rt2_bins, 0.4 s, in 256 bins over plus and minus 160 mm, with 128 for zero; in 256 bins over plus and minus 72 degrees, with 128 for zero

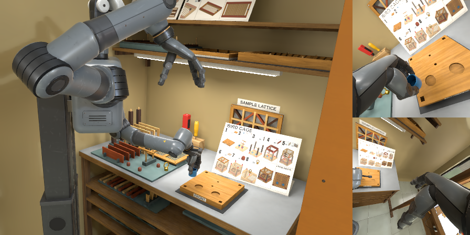R 301 -241 1441, 0 0 -100, 100 0 0, 96, tips 17 -13 122, 29 106 123, 6 107 125, -18 107 121. L 480 118 944, -2 -2 -100, -67 -74 2, 31, tips 17 -23 123, 26 -70 124, 6 -70 124, -14 -43 57. Camera 94 -1093 1588, 22 93 -29, 98 -21 6

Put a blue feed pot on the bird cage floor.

0 128 128 128 128 128 128 0 128 128 128 128 128 128 128 128 128 128 128 128 181 76 117 130 126 102 212 128 128 128 128 128 128 128 128 128 128 128 128
